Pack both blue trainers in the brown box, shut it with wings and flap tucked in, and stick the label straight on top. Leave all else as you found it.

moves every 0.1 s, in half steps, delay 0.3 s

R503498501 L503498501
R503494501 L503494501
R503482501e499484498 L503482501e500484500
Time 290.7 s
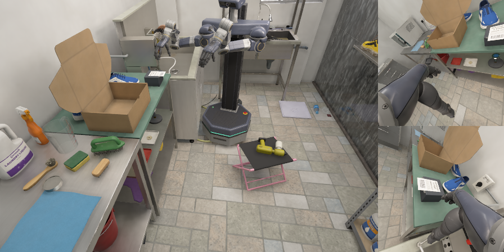C540 R440655650501599487434491426096t515488623i521606624m504606625r487607622l472604602e455658735 L520637573492600501576506564096t515512623i521394624m504394625r487393622l472396602e552639643

R503466501e500468500 L503468503e500468500
R503454501e499458498 L503454503e501458497
R503446503e498452494 L505446502e502452495
R503446501e498452496 L504448500e501450497
R504454500e499456498 L503454501e500456500
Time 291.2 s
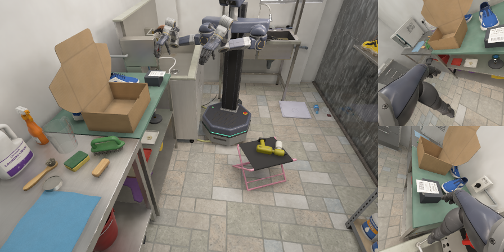C540 R440650650501599487434491426096t515488623i521606624m504606625r487607622l472604602e455654735 L520632573492600501576505565096t515512623i521394624m504394625r487393622l472396602e552635643

R503458501e500458500 L501458502e500458500
R503458501e500460500 L503460501e500460500
R503456501e499460498 L503458501e500460500
R503458501e500462500 L503460501e500460500
R503468501e503468501 L503468501e498468501
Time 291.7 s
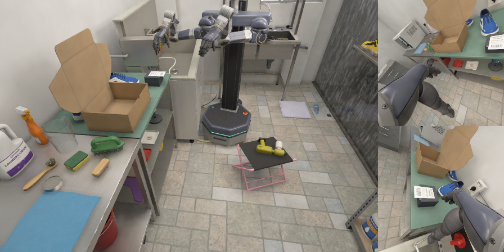C540 R440636650501599487434491426096t515488623i521606624m504606625r487607622l472604602e455641735 L520619573492600501576505565096t515512623i521394624m504394625r487393622l472396602e552622643

R503484501e503482503 L503484503e500484500
Le499496503
hold
hold
L504496500
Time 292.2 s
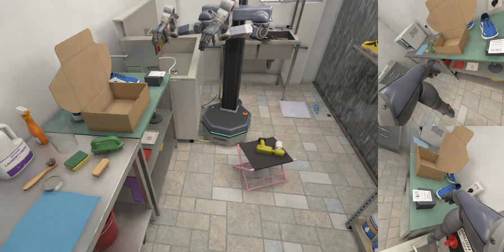C540 R440629650501599487434491426096t515488623i521606624m504606625r487607622l472604602e455632735 L520612573492600501576505564096t515512623i521394624m504394625r487393622l472396602e552613643

Rt500501501i500499501m500498500r500498500l500499501 Lt500499500i500501500m500502500r500502500l500501501
R504496500497504499500t500505501i500495501m500495500r500495500l500497502 L513500499499496498500t500496501i500505501m500505500r500505500l500503502
R502498499493508499500t500504501i500494501 L524502494499490494500i500506501r500505500
R500498496488514497500t500507501i500493501m500495500r500495500 L538508488500482489500t500493501i500507501m500505500r500505500
R501498493485520496500i500496500m500495500r500495500l500497502 L554512484500476485500m500505500r500505500l500503502
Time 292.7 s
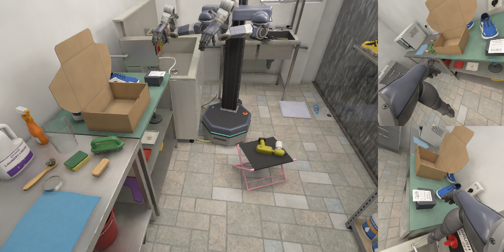C540 R440629650501599486433491426096t515489623i521604625m504605625r487605622l472604603e455632735 L520612573492600501576505565096t515511623i521395625m504395625r487394622l472396603e552613643

R501498491482522494500t500505501i500499500m500499500l500496502 L561514480498472481500t500494501m500501500l500504502
R501498491480524493500t499500500m500499500r500499500l500499500 L565514479498470479500t500499500i500500499m500501500r500501500l500501500
R501498491480526493500t500504500i500498500m500499500r500499500l500499501 L565516479498468479500t500496501i500502500m500501500r500501500l500501501
R501498491482526493500t500510501i500494501m500496500 L566516481499470478500t500501500i500499500m500501500l500498499e507516482
R502498488482524493500t500499500i500499500m500499500 L565516479500470480500i500499500m500502500l500501501e509514485
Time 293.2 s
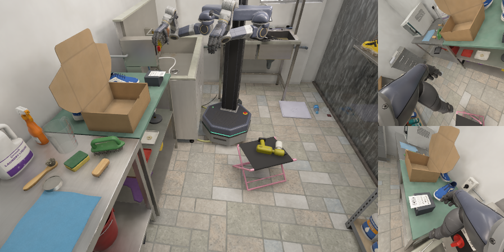C540 R439629647502596473422485440086t515497625i521597625m504599625r488598622l472599605e456636735 L533615568506600500561497579086t515503625i521403626m504401625r488402622l472402605e552617641

R502498488480524493500i500502500m500499500 L565516479498470481500i500499500
R502500488480526493500t500494499 L565516479498470479500
R501500491480526493500e502514495 L567516478499470478500
R501500491481526495500 L565516479499470478500e510512483
R501498491481526495500 L565516479498468479500e506506489
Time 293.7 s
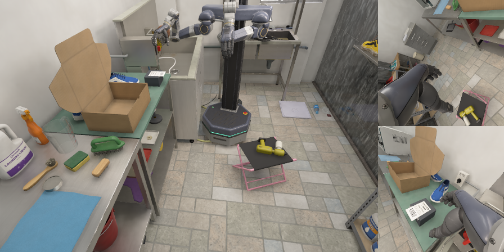C540 R438629643500589455409482464084t515498625i521596626m504597625r488597622l472598606e457641734 L551620562524597503534489593085t515503625i521403625m504403625r488403622l472402606e555622636

R502498490480524493500 L565516479498468479500e510508483
R502500488480524493500 L566516476500470480500
R502500488482524493500 L564516477498472481500
R502498490482524494500 L562518478498472481500
R503500492485520496500 L554514484499476483500
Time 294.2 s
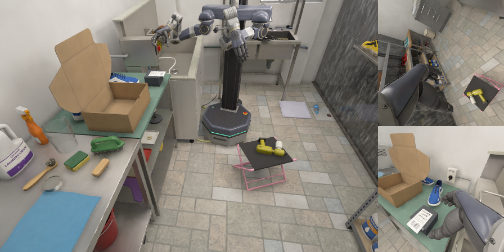C540 R438628640492579440402483491085t515497624i521597626m504597625r488597622l472598606e457645731 L569624557540591512502486599085t515503625i521403625m504403625r488403622l472402606e558625631

R502500495489514496500 L541508489499482487500
R502498499495508498500 L524504494499490494500
hold
hold
hold
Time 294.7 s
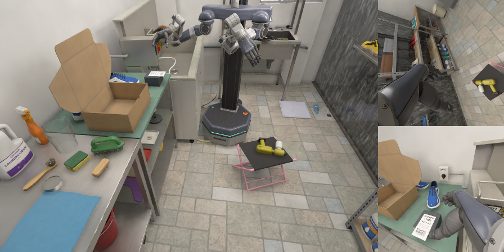C540 R437629637485571432401489510085t515497624i521597626m504597625r488597622l472598606e457648726 L583628552550584522478488597085t515503625i521403625m504403625r488403622l472402606e563630624

hold
R504498500
R506496499 L505498502
R505496502
hold
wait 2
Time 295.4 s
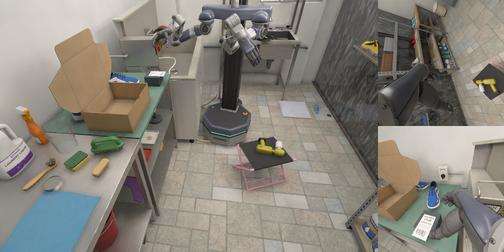C540 R437628637484571432401489511085t515497624i521597626m504597625r488597622l472598606e457648725 L583628552550584522478488597085t515503625i521403625m504403625r488403622l472402606e563630623

B501500501
B504500508
B509501520
B514502532
B520503543
B524504553
